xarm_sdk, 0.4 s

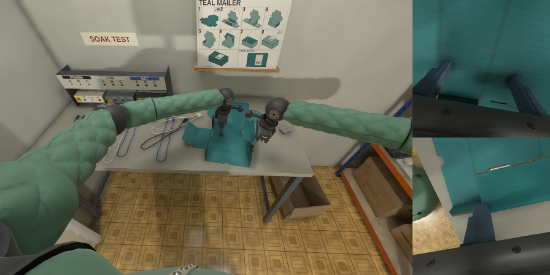R 708 -103 105, 3 23 -97, 100 -1 3, 0. L 861 55 15, 0 0 -100, -100 1 0, 90. Base. Head 10 48. Camera 141 11 735, 66 12 -75, 18 -98 0
right.set_servo_cartesian([707.8, -102.7, 104.6, 178.3, -13.2, 90.0])
right.set_gripper_position(0)
left.set_servo_cartesian([861.1, 55.1, 14.9, 180.0, 0.0, -90.8])
left.set_gripper_position(695)
base.move(0.0, 0.0, 0.0)
head.move(10.5, 47.7)

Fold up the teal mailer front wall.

right.set_servo_cartesian([640.6, -27.4, 114.4, 175.8, -8.6, 90.4])
left.set_servo_cartesian([860.6, 56.3, 7.4, 180.1, 0.0, -90.5])
